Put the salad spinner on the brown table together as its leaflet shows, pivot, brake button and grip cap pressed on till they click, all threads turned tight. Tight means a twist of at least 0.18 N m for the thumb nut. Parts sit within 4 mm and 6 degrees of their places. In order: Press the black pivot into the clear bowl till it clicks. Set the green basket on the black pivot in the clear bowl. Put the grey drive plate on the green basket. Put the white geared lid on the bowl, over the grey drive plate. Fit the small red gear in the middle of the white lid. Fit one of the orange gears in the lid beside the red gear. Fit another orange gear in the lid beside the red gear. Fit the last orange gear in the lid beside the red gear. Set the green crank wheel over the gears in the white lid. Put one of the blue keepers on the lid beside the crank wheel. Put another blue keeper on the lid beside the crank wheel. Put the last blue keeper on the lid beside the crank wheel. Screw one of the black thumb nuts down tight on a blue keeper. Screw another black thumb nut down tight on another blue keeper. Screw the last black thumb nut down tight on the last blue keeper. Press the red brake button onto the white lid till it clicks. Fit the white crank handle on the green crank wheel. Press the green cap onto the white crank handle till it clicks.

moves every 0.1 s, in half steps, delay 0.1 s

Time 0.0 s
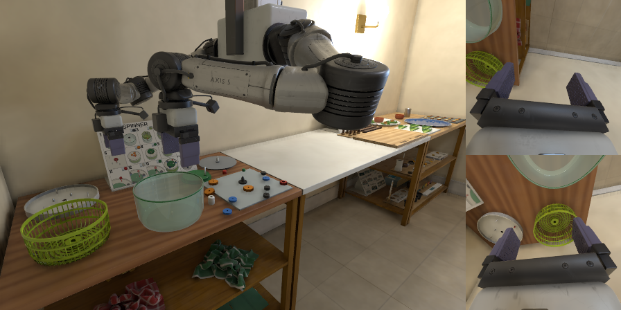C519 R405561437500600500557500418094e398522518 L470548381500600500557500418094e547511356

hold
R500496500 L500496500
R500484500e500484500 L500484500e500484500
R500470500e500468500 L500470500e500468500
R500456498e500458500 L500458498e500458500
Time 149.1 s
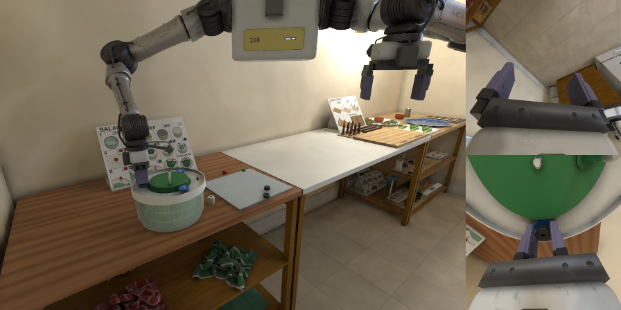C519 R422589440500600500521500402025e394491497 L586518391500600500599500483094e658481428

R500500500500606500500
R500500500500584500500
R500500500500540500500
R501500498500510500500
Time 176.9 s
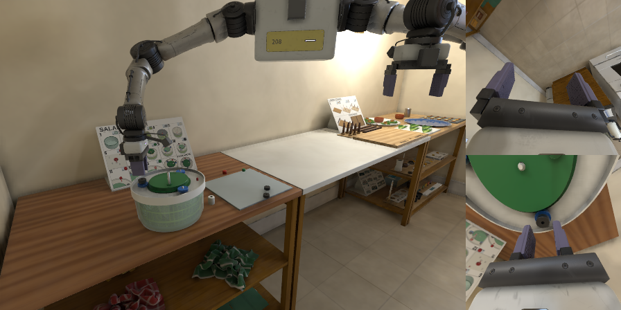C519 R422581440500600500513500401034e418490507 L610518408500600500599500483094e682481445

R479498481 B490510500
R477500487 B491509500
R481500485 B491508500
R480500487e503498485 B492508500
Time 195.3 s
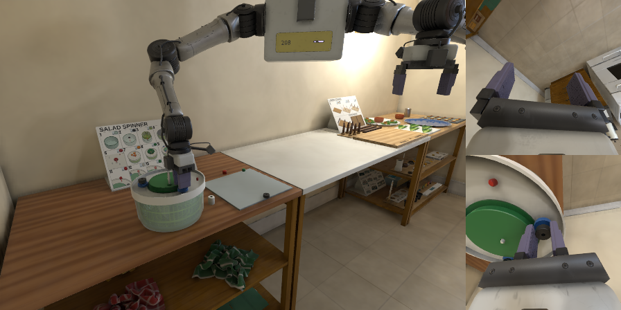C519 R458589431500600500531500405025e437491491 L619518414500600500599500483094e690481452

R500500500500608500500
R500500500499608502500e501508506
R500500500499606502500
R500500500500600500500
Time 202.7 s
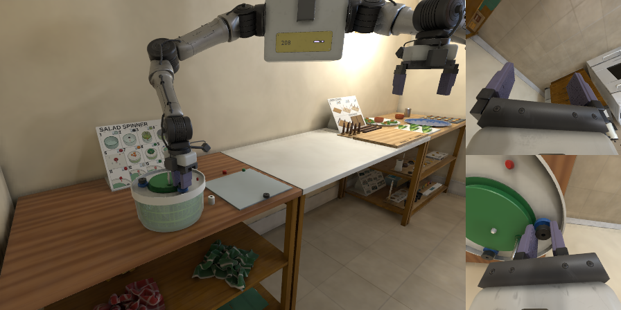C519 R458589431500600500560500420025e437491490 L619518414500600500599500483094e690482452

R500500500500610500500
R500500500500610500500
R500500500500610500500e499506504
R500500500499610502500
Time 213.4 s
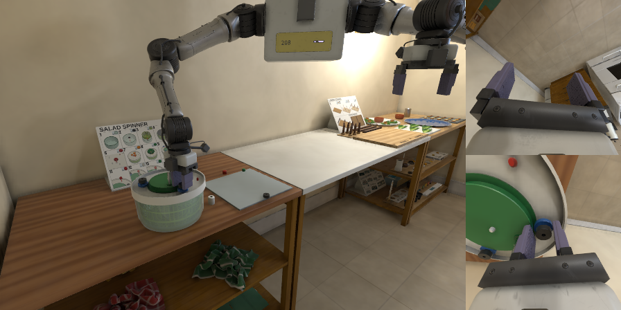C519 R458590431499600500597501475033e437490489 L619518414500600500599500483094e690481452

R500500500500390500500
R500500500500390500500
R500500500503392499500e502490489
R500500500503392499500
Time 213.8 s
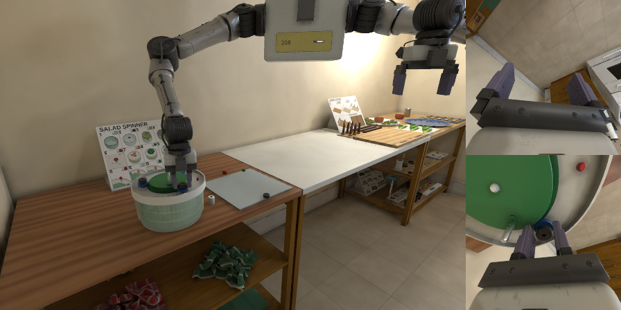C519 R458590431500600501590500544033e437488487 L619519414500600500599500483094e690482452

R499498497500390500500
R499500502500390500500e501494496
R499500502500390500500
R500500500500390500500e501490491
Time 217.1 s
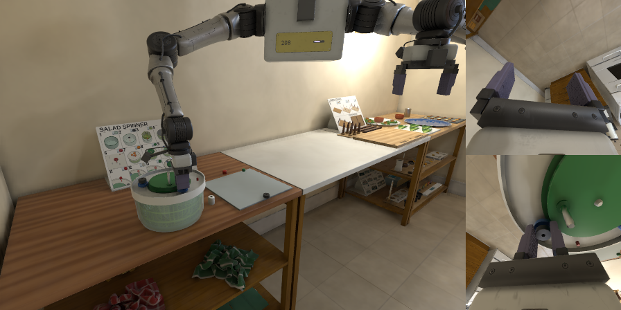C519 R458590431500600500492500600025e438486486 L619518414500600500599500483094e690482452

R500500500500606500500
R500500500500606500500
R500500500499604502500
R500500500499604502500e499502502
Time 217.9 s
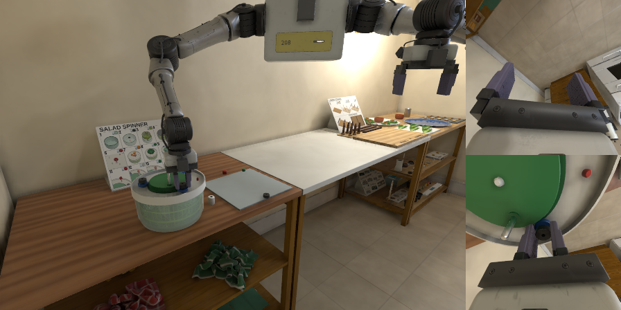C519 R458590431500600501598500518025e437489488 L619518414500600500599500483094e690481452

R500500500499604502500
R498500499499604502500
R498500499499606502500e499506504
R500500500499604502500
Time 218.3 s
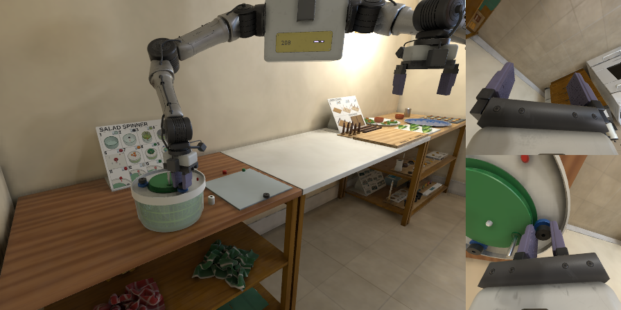C519 R458590431500600500576500435025e437490489 L619518414500600500599500483094e690482452

R500500500499604502500
R500500500499604502500e501506506
R500500500500604500500
R500500500500602500500
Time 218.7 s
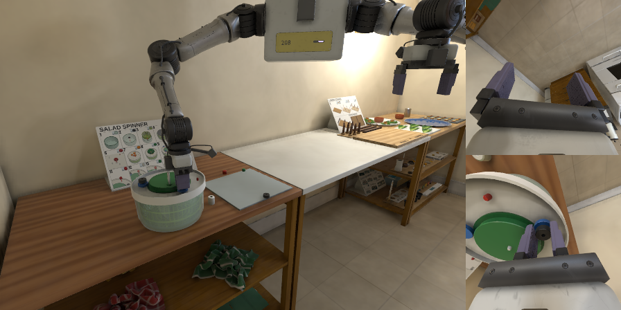C519 R458590431500600500518500402025e437492491 L619518414500600500599500483094e690481452

R500500500500584500500
R500500500500566500500e499502502
R499500502500558500500
R499500502500558500500
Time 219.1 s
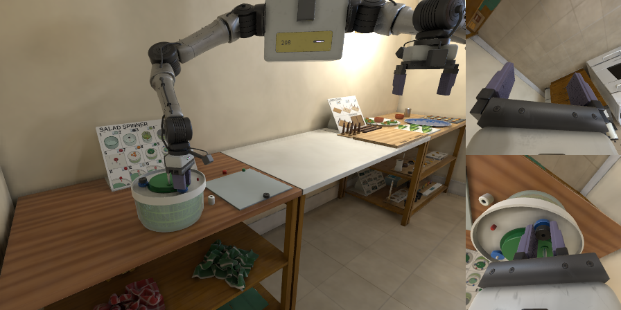C519 R458590431500600500466500406025e437493491 L619518414500600500599500483094e690482452

R501500503500558500500
R502500501500554500500
R503500502500536500500
hold
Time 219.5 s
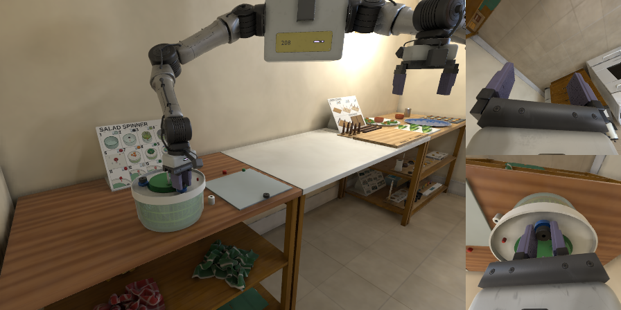C519 R457590430499600500435500424026e437494493 L619518414500600500599500483094e690482452

hold
hold
R501500503500502500510
R501500503500502500508
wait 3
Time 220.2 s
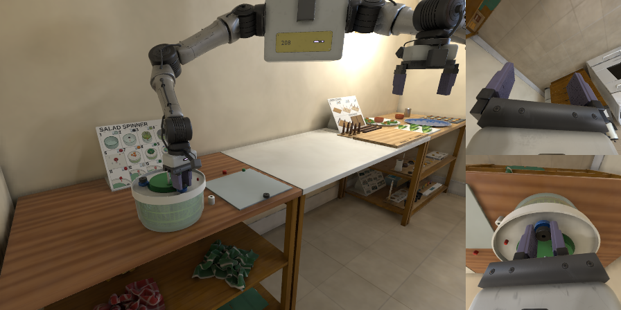C519 R458590431500600500434500425032e437494493 L619518414500600500599500483094e690482452

hold
R500500500
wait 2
R500478500
R500458500e484474506
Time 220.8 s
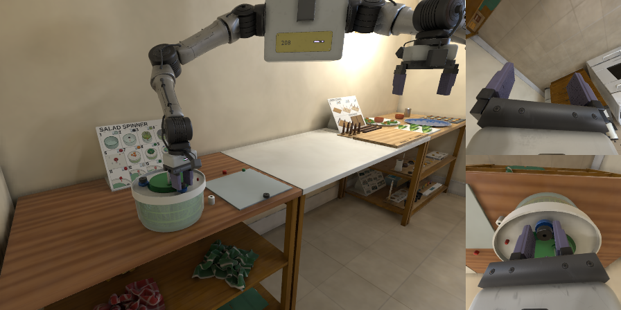C519 R458588431500600500434500425034e436493493 L619518414500600500599500483094e690482452

R498456499e485472504
R501470498e491484503
R502486501e494492501
hold
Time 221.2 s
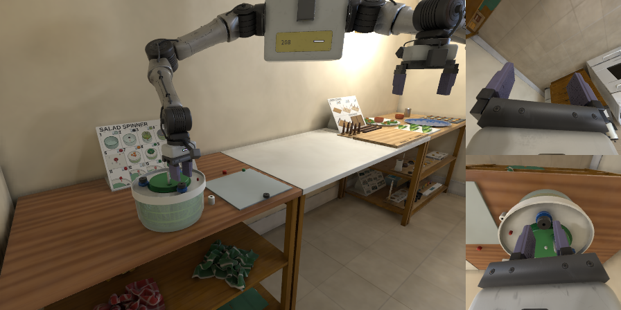C519 R458581431499600500434500425034e434489494 L619519414500600500599500483094e690482452

hold
hold
hold
Re502514508
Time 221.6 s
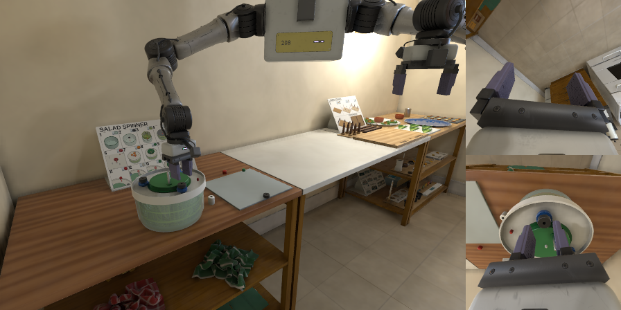C519 R458581431500600500434500425034e434489494 L619518414500600500599500483094e690482452

Re503526517
Re504530522
Re506532519
Re508532520
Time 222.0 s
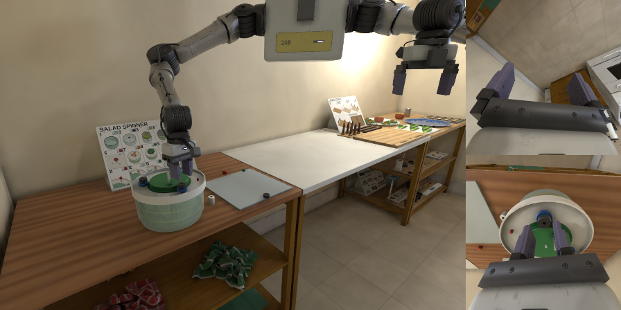C519 R458581431500600500434500425034e435495498 L619518414500600500599500483094e690481452

Re509532518
Re509532518
Re510528514
hold
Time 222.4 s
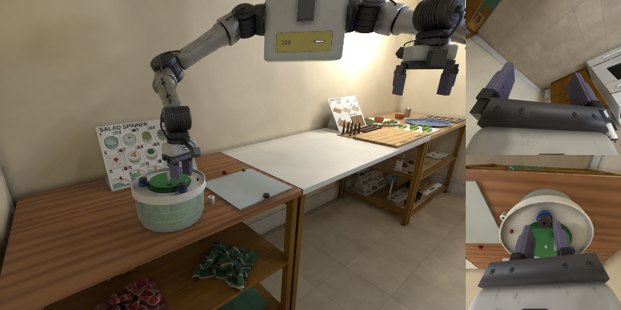C519 R458581431500600500434500425034e437502502 L619518414500600500599500483094e690481452

hold
hold
hold
R519504511500484500507
R539508524500466500500
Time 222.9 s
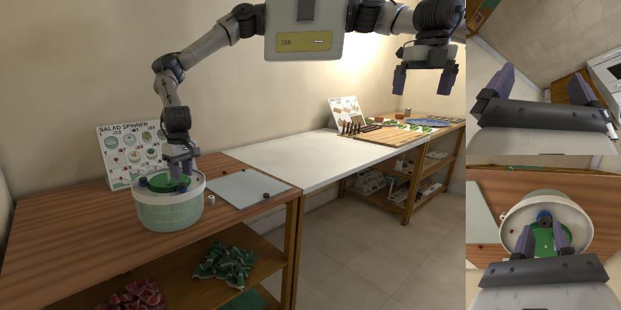C519 R458581431499600500435500424034e437502503 L619518414500600500599500483094e690481452

R561516539501450498500
R574520548501438498500
R582524551500432500500
R583526552500430500500
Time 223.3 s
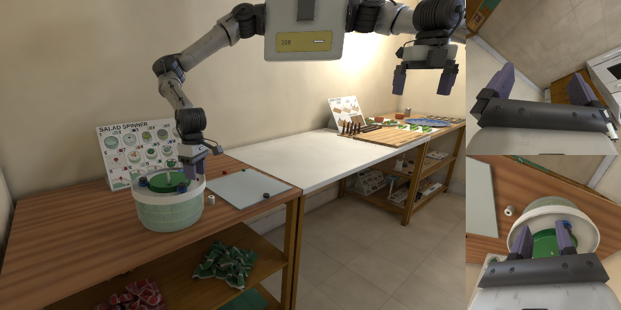C519 R472585440500600500470500405041e437504505 L619518414500600500599500483094e690481452

R583530552500430500500
R582534551501432498500e517520490
R581538548501434498500e522522486
R579538547500436500500e527526485
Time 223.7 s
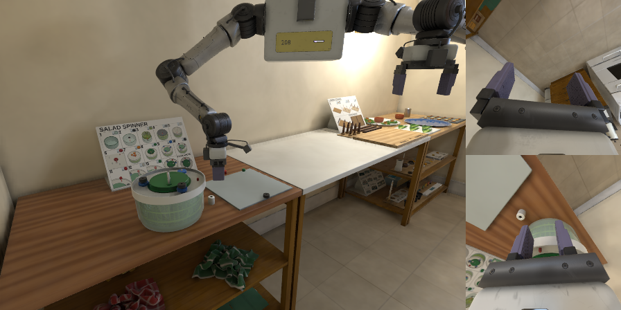C519 R492593452500600500528500404041e441509504 L619518414500600500599500483094e690482452

R580542550500436500500
R578542548500434500500
R578542548500434500500
R578540548500436500500
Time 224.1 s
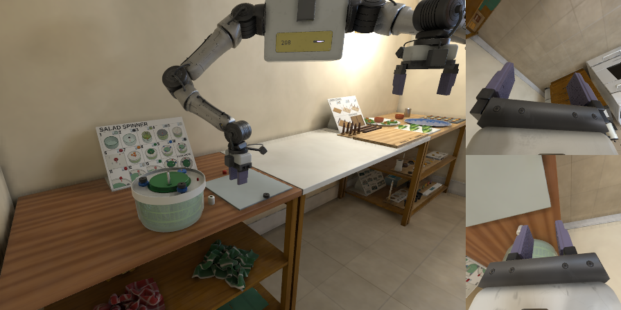C519 R509602463500600500570500429041e449516501 L619518414500600500599500483094e690481452

R578540548501436498500e546530475
R575540546501438498500e548526472
R563534538500446500500
R552528533500456500500
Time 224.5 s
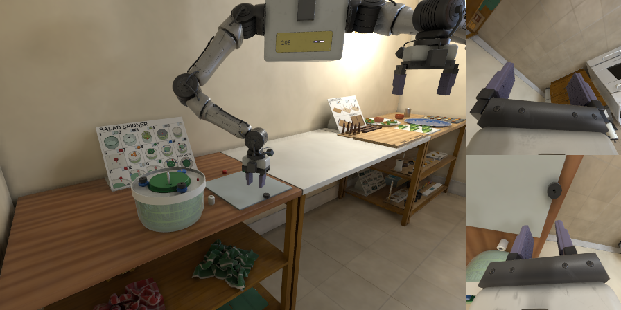C519 R525610472500600500595500467041e459522496 L619518414500600500599500483094e690481452

R535520524500470500500
R522510515500482500500
R510504507500492500500
hold
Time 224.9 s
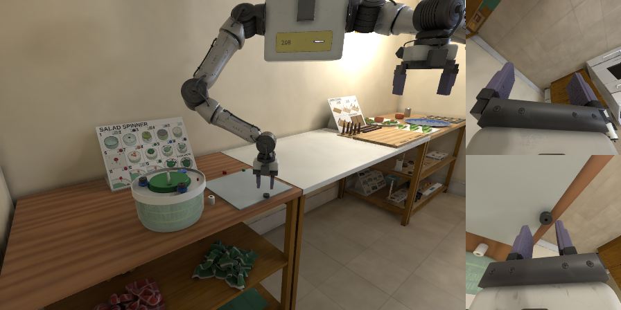C519 R530613476500600500598500483041e463524495 L619518414500600500599500483094e690481452

hold
hold
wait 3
R501510498500510500500
R504520498502520501500
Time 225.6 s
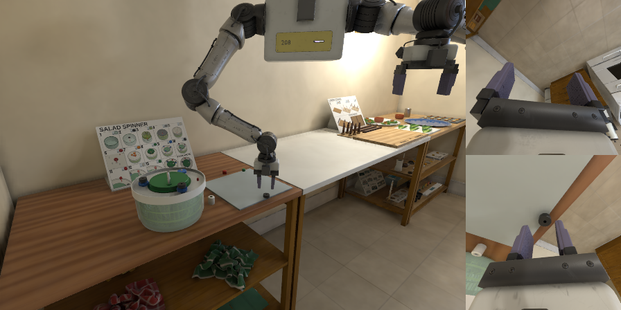C519 R530613476500600500598500482041e464525495 L619518414500600500599500483094e690481452

R506530499502518501500
R503538499500510500500
R500536500
R500526500e514506497
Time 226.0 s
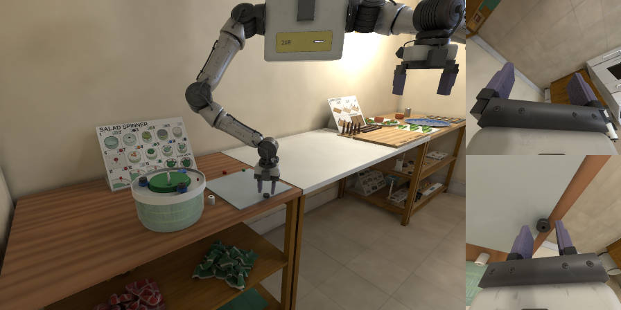C519 R531620476500600501596500471041e468529497 L619518414500600500599500483094e690481452

R498514499
hold
hold
R500498500500500500460
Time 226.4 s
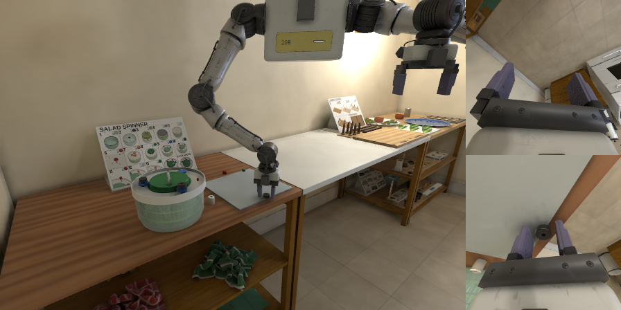C519 R531623476500600501596500471041e469529496 L619518414500600500599500483094e690481452

hold
R500500500
hold
hold
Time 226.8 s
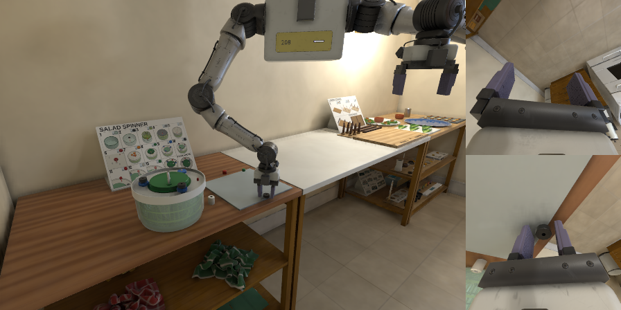C519 R531623475500600500596500471026e468529496 L619518414500600500599500483094e690481452

hold
hold
hold
R497476501
R489452498
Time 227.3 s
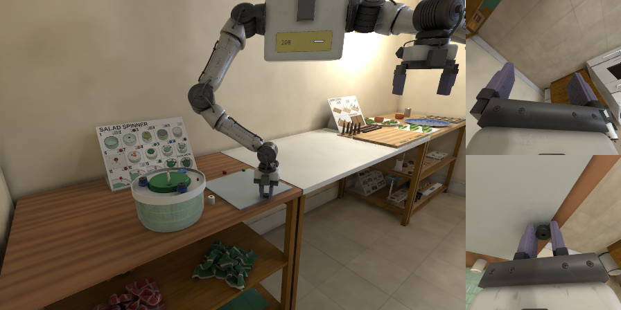C519 R531621476500600500596500471025e467528496 L619518414500600500599500483094e690481452

R466436494500488500500
R441430494500476500500e432446490
R422430493500470500500e424434492
R414436492500468500500e423430499
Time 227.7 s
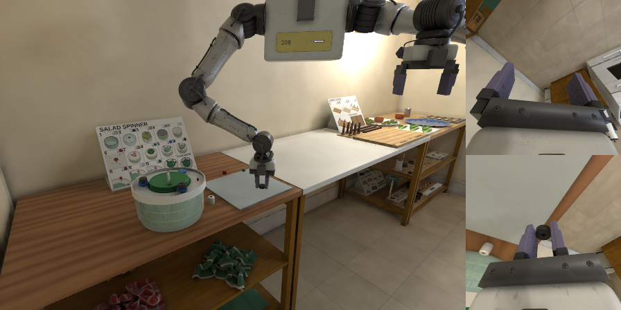C519 R522608474500600500598500482025e454517495 L619518414500600500599500483094e690481452

R412440491502468501500e428426507
R412440491502468501500e432424512
R410444490500468500500
R406450492500466500500
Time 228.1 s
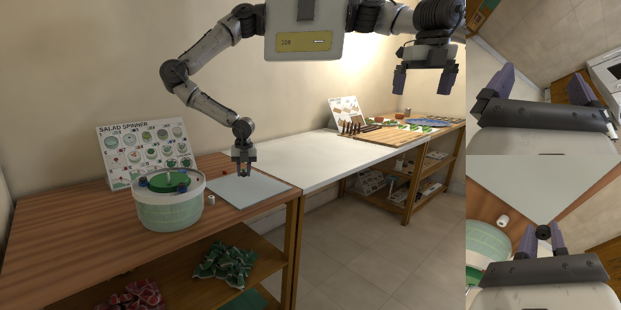C519 R501594472500600500600500510025e439501498 L619518414500600500599500483094e691481452

R404456492502464501500
R401462489502464501500
R398470486500462500500
R396476490500460500500e466440532
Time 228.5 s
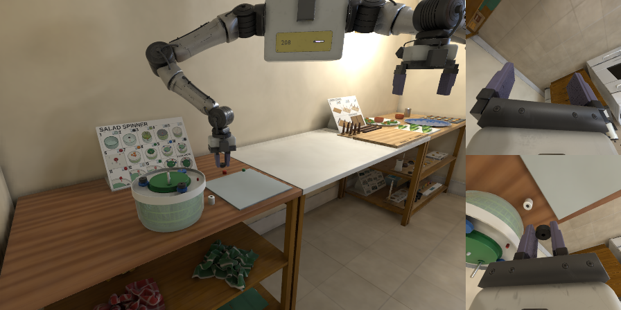C519 R479585470500600500593500536025e428487506 L619518414500600500599500483094e691481452

R396482490500460500500e471446531
R399484489500462500500e477454530
R411488493500468500500
R427490494500474500500
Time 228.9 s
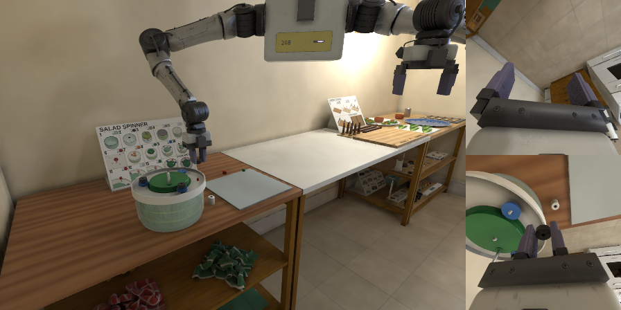C519 R458582468500600500580500560025e423477512 L619518414500600500599500483094e691482452

R451492493502480501500
R469496496502488501500
R487498498500494500500
hold
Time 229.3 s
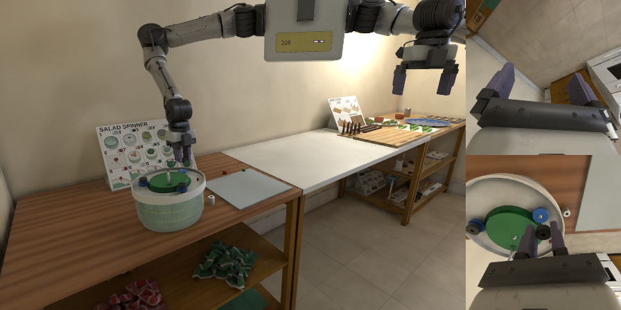C519 R450581467500600501573500568025e422474514 L619518414500600500599500483094e690482452

R500500500
hold
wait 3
R497514501
R494528501
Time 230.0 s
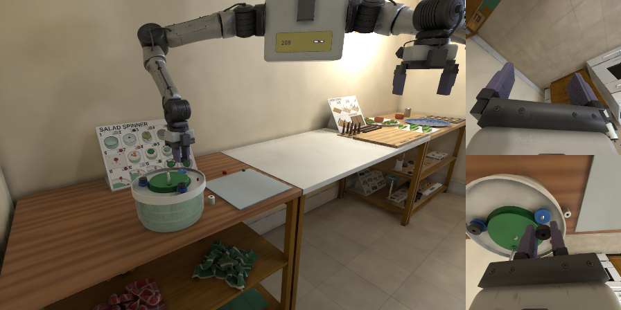C519 R450582467500600500573500568025e422475514 L619518414500600500599500483094e690481452

R497532501
R500528500
R498520499
R500514500
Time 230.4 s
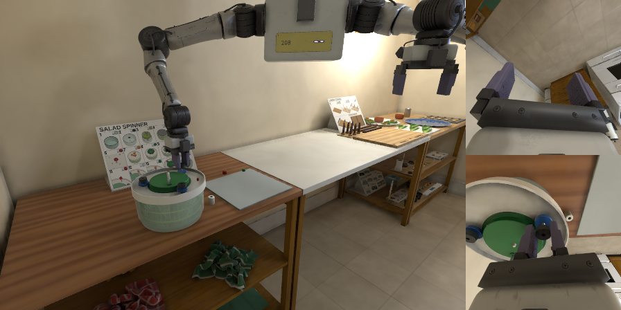C519 R450587467500600500573500568025e423478512 L619518414500600500599500483094e690482452

R500508500
hold
hold
R500502500497540501500
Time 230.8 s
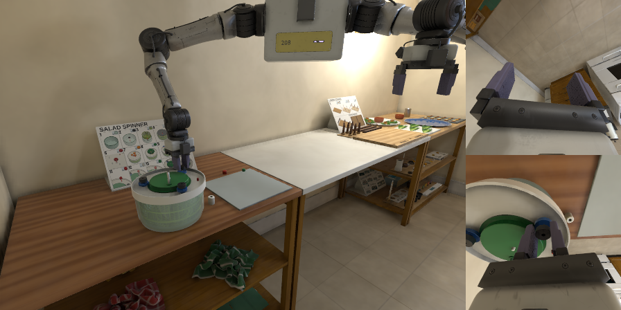C519 R450589467500600500575500566025e424479511 L619518414500600500599500483094e690481452

R500502500497582501500
R500502500499598502500e500506507
R498502499500600500500
R498502499500600500500
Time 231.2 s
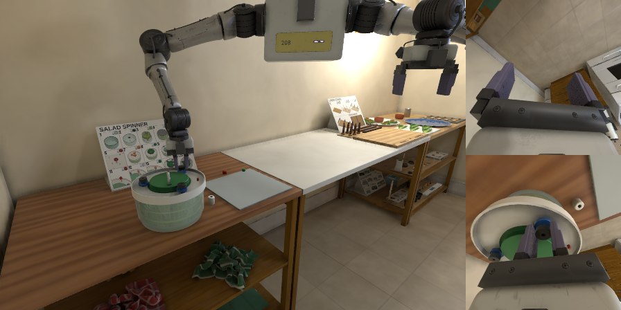C519 R450589467500600500600500509025e423480513 L619518414500600500599500483094e690481452

R499502502499600502500
R499502502499600502500
R499502502500600500500e501506506
R499502502500600500500
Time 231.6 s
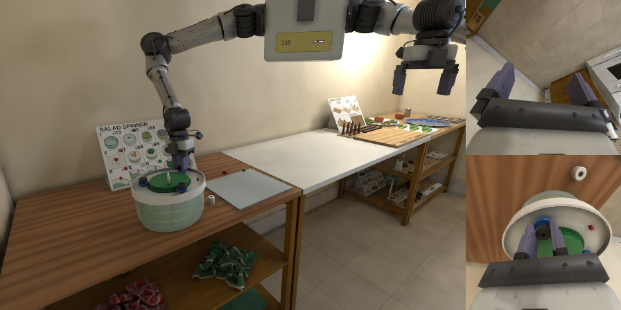C519 R450589467500600500573500432025e423482516 L619518414500600500599500483094e690481452

R499502502500600500500
R499502502500600500500
R499502502500600500500
R499502502500598500500e501506506
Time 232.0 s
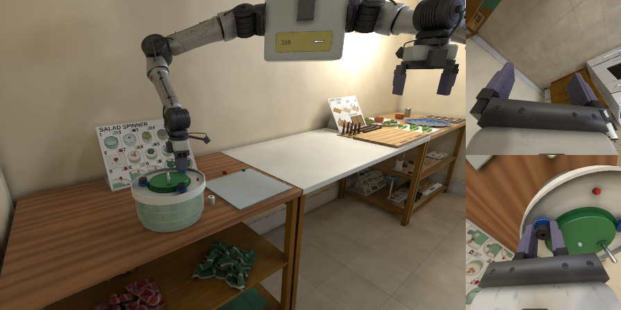C519 R450589467500600500508500400025e424484518 L619518414500600500599500483094e690481452

R499502502500600500500
R499502502500600500500
R499502502500592500500
R499502502500558500500
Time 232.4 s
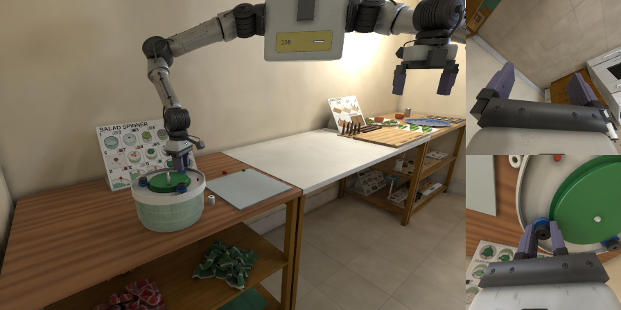C519 R450589467500600500448500415025e424485520 L619518414500600500599500483094e690481452

hold
hold
R499502502499500502500
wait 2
R499502502500500500510
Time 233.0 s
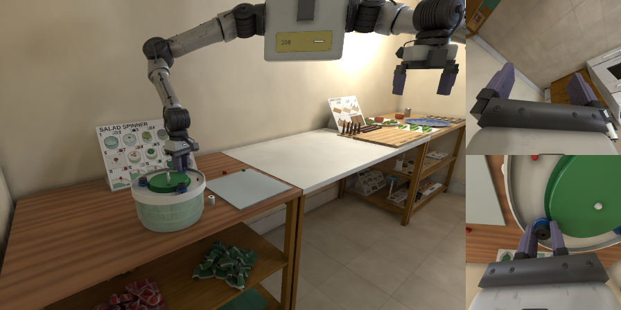C519 R450589467500600500440500420025e424486520 L619518414500600500599500483094e690481452

R499502502500500500508
hold
hold
hold
R500500500
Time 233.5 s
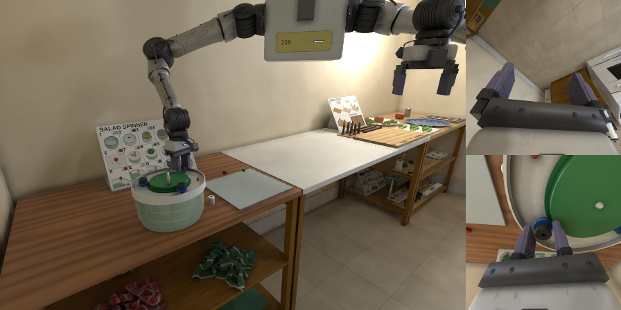C519 R449589467500600500440500420033e424486520 L619518414500600500599500483094e690481452

R500500500500492500500
R500500500500456500500e498492492
R500500500500416500500
R501500498500398500500
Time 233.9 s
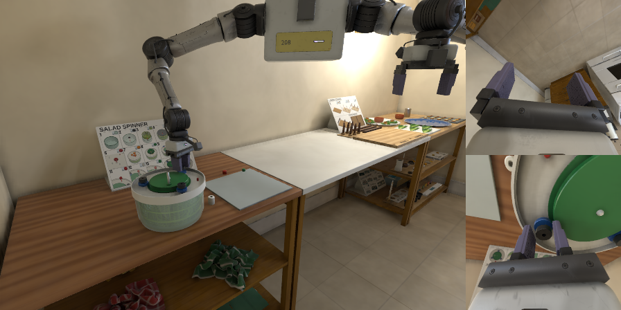C519 R449589467500600500478500403033e424485519 L619518414500600500599500483094e690481452

R500500500500396500500
R500500500500396500500e499490487
R498500499500396500500
R501500498500396500500
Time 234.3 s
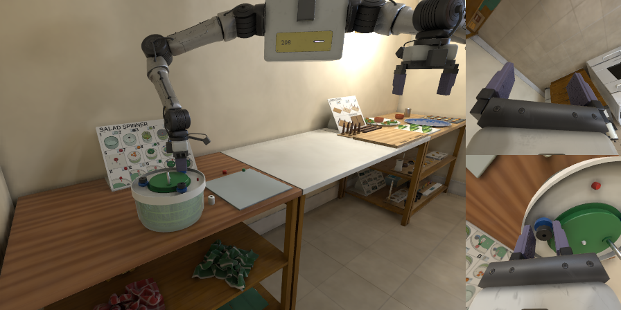C519 R449589467500600499544500410033e424483517 L619518414500600500599500483094e690481452

R502500501502396501500
R500498500500394500500
R500500500500394500500e499488487
R500500500502396501500
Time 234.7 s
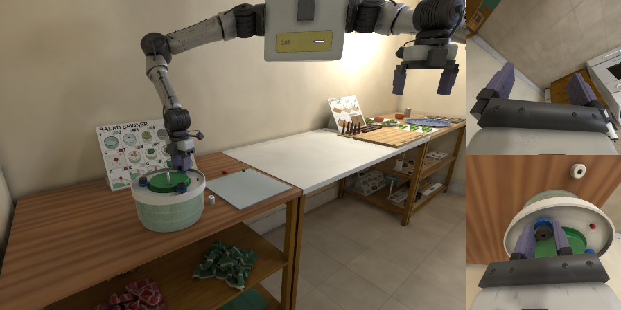C519 R449589467500600500597500478033e423481515 L619518414500600500599500483094e690481452

R501500498502396501500
R500500500500396500500
R499500502500396500500e500488486
R500500500500396500500
